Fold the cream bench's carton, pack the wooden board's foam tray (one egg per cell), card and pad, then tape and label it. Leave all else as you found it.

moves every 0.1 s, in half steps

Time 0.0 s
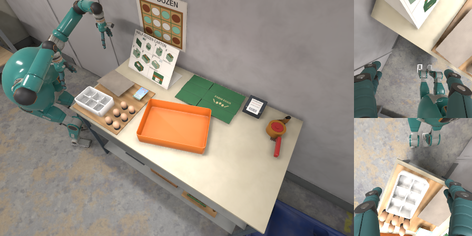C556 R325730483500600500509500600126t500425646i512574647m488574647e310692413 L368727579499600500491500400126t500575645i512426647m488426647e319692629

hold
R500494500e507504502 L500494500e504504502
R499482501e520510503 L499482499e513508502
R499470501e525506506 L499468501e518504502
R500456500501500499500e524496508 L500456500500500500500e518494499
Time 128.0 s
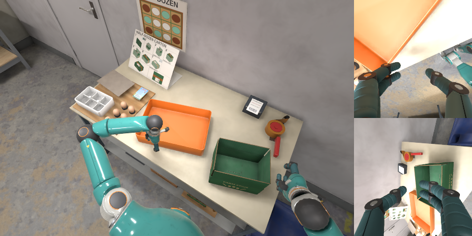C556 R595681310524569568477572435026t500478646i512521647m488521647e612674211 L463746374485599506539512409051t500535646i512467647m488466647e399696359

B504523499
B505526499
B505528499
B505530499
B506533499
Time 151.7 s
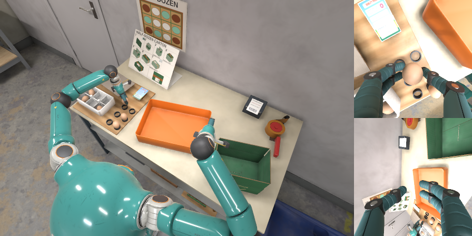C556 R532681355526569567476572435026t500478646i512521647m488521647e547674256 L411753456512599494546489412035t500527645i512475647m488473647e346703414

L403496540497462506500
L403500540498462507500
L404500539498464507500
L404502539497464508500
L409508537496464507500
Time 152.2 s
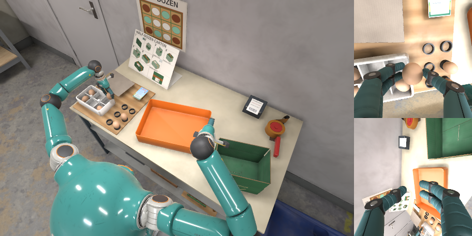C556 R532681355526569567476572435026t500478646i512521647m488521647e547674256 L385752467509599495575490434035t500527645i512475646m488473647e337701409

L433532528498474504500
L459558517500486503500
L481566507500494503500
L496558501t500492498i500505499m500508498
L500536500t500497499i500502499m500503499
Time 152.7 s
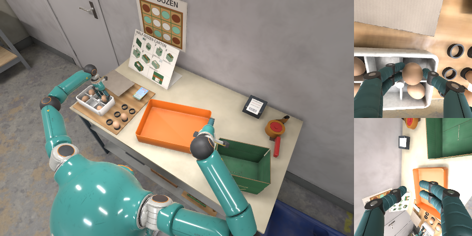C556 R532681355526569567476572435026t500478646i512521647m488521647e547674256 L374766471507600495583491445035t500527645i512475647m488473647e335706409

L500514500t500501500i500499500m500499500
Lt500501500i500498500m500497501
Lt500502500i500496500m500495501
Lt500503499i500494500m500494501
Lt500503500m500493502
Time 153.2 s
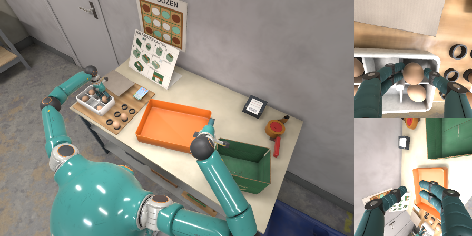C556 R532681355526569567476572435026t500478646i512521647m488521647e547674256 L374766471506600495583492445039t500530646i512475646m488473646e335706409

Lt500502500i500493501m500492502
L500508500i500493501m500491502
L500484500500504500500m500490502
L500456500500508500500t500502500i500492501m500488502
L510442485499516501500t500502500i500496500m500496500
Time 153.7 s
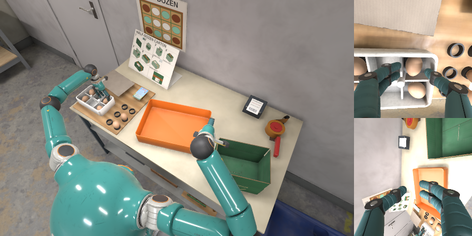C556 R532681355526569567476572435026t500478646i512521647m488521647e547674256 L374764471506600495582493444049t500532645i512468646m488465647e335705409

L521448461498524504500i500499500m500502499
L533470439500528506500i500501500m500504499
L542494422500528506500e478478485
L545506413498526507500m500502500
L546506412500526506500
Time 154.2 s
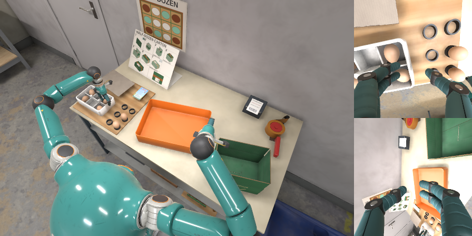C556 R532681355526569567476572435026t500478646i512521647m488521647e547674256 L383756454499600495566497425051t500534645i512466647m488465647e330699405

L547506413500526506500
L547506413498526504500
L549506412497528506500
L546508412497528506500
L540506423498522504500
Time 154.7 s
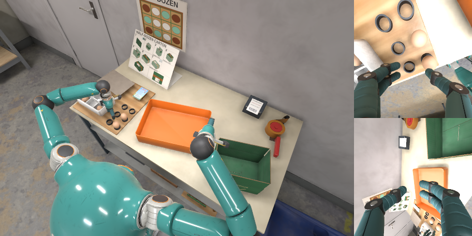C556 R532681355526569567476572435026t500478646i512521647m488521647e547674256 L396758430492600496544500410051t500534645i512466647m488466647e331699406

L531504440498518504500
L519504465
L506502489
hold
hold
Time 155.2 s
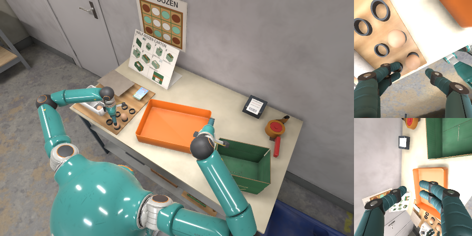C556 R532681355526569567476572435026t500478646i512521647m488521647e547674256 L400758421489599496537500407051t500534645i512466647m488466647e333700408

L499516499
L499534496500502500500
L500544497
L500544497
L499540499
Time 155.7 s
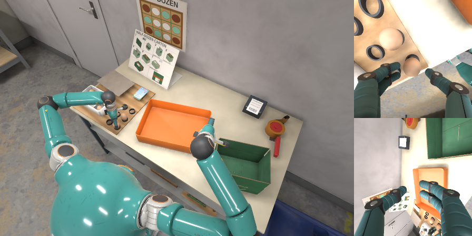C556 R532681355526569567476572435026t500478646i512521647m488521647e547674256 L400767421489599496536500407051t500534645i512466647m488466647e333704408

L500530500t500496500i500504500m500504500
L500516500t500495500i500505500m500505500
L500506500t500495500i500505500m500505500
L500502500t500495500i500505500m500505500
Lt500495500i500505500m500505500
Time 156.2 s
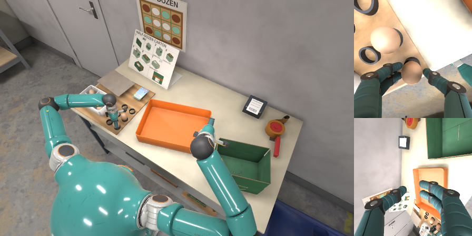C556 R532681355526569567476572435026t500478646i512521647m488521647e547674256 L400771421489599496536500407040t500529645i512471647m488471647e333706408

Lt500495500i500505500m500501500
Lt500499500i500501500m500502500
Lt500496499i500503499m500504499
L500498500t500493498i500506498m500507498
L500476500t500491497i500507498m500508498
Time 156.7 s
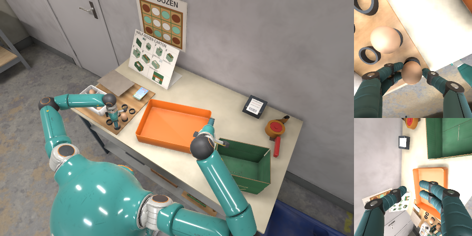C556 R532681355526569567476572435026t500478646i512521647m488521647e547674256 L400771421489599496536500407037t500526646i512473647m488472647e333706408

L500446500e497472497
L496424504500498500500i500507499m500508499e494462494
L486416514500496500500e490462490
L462440536501486499500
L436474558503476497500
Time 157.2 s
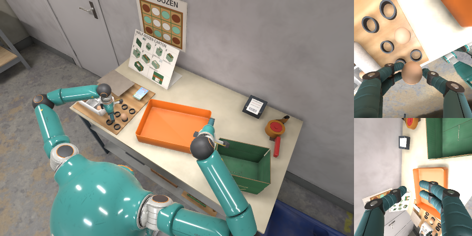C556 R532681355526569567476572435026t500478646i512521647m488521647e547674256 L396753425490599497540501409036t500526645i512473647m488473647e330697405

L422494569502472496500
L419498574504470496500
L417500576504470496500
L417500576504470496500
L417500576504470496500
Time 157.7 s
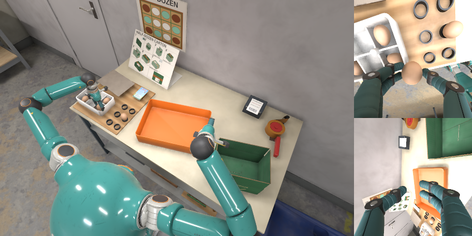C556 R532681355526569567476572435026t500478646i512521647m488521647e547674256 L374753445496600497564500424036t500526645i512474647m488473647e320694397

L417502576504470499500
L420504573504470499500
L425508569504472496500
L442532552503480497500
L462558533503488500500e506512506
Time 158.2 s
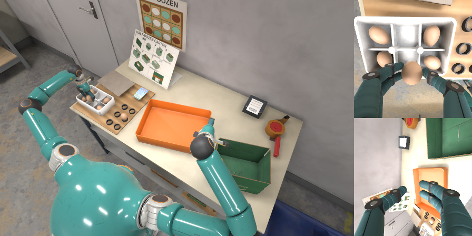C556 R532681355526569567476572435026t500478646i512521647m488521647e547674256 L354756463500600499582499443036t500526645i512474647m488473647e320696397

L481568515
L496558504503498500500t500493498i500505498m500506498
L501538499t500497499i500502499m500502499
Lt500501500i500499500m500499500
Lt500502500i500498500m500497500
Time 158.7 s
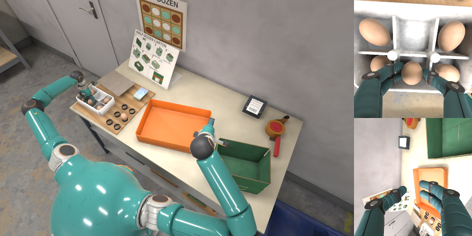C556 R532681355526569567476572435026t500478646i512521647m488521647e547674256 L351768465500600500584500445036t500526645i512473646m488473646e320699398

Lt500504500i500497500m500496500
L500504500t500505500i500496500m500495500
Lt500506501i500496501m500495501
Lt500506501i500495501m500494501
L500500500t500507501i500494501m500493501
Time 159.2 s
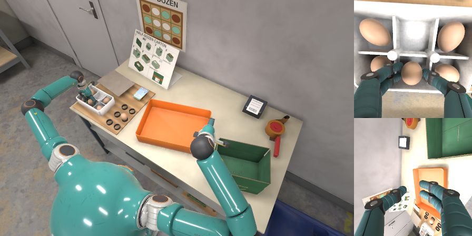C556 R532681355526569567476572435026t500478646i512521647m488521647e547674256 L351768465500600501584500445038t500527644i512472646m488472646e320699398

L500476500500504500500t500508501m500492501
L503450500500508500500t500510501i500493500m500491501
L517442492500514497500i500497500m500497500
L537450481502520496500t500501500i500499500m500501500
L560472470503524497500i500501500
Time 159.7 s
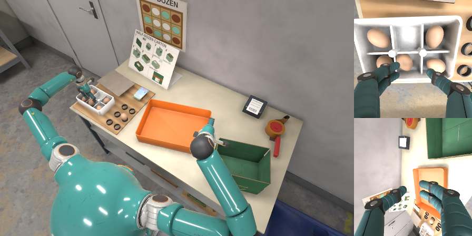C556 R532681355526569567476572435026t500478646i512521647m488521647e547674256 L355757463502600501577500437055t500536645i512465647m488464647e320695397

L577492462503524497500t500498500m500502500
L586504457502522496500
L587506455502522496500
L586506457502522496500
L587504458502522496500
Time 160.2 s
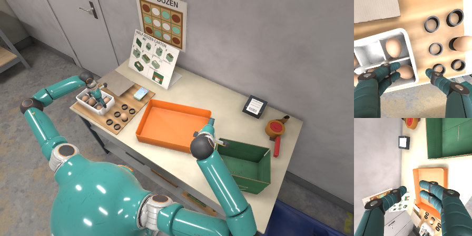C556 R532681355526569567476572435026t500478646i512521647m488521647e547674256 L378757452505600503562500421052t500535645i512466647m488466647e322696398

L589504457502524496500
L586504457503524497500e529508525
L586504457503522497500e532508525
L585506458502522496500
L573506464502520496500
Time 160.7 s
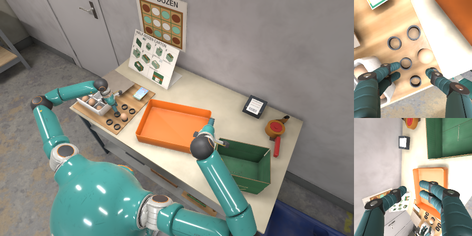C556 R532681355526569567476572435026t500478646i512521647m488521647e547674256 L402758440508600504543500410052t500535645i512466647m488466647e330700405

L557504470502516496500
L532502484
hold
L500498500
hold
L500502500
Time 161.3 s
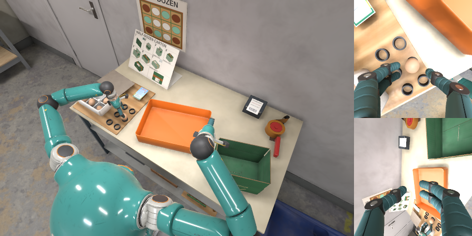C556 R532681355526569567476572435026t500478646i512521647m488521647e547674256 L410759436510599504536500407052t500535645i512466647m488466647e334702408

L501514501
L501530501
L501540501
L500544500
L500540500
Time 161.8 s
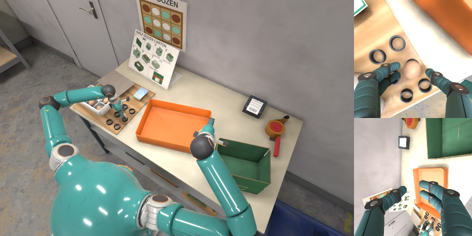C556 R532681355526569567476572435026t500478646i512521647m488521647e547674256 L410766437510599504537500407052t500535645i512466647m488466647e334705408

L500532500t500497500i500504500m500504500
L500518500t500495500i500505500m500506500
Lt500495500i500505500
Lt500495500i500505500m500506500
L500500500t500495500i500506500m500506500
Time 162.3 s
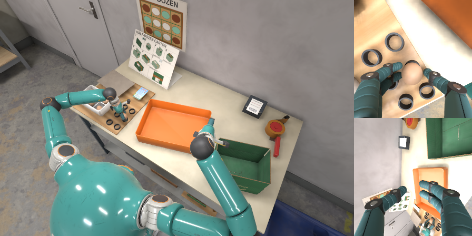C556 R532681355526569567476572435026t500478646i512521647m488521647e547674256 L410771437510599504537500407041t500530645i512471647m488471647e334707409

Lt500495500i500506500m500501500
Lt500500501i500506500m500500499
Lt500498500i500502500m500504499
L500498500t500495498i500503498m500507498
L500476500t500493497i500504498m500508498
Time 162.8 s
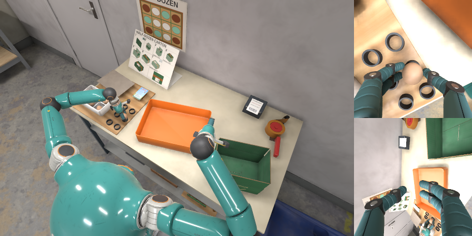C556 R532681355526569567476572435026t500478646i512521647m488521647e547674256 L410771437510599504537500407037t500528646i512475647m488472647e334707409

L500446500t500493498i500505499m500507499
L494424506
L486416514499498501500t500492498i500505499m500507499
L461440534497486503500t500491498m500508498e488468490
L438474556498476504500i500506498
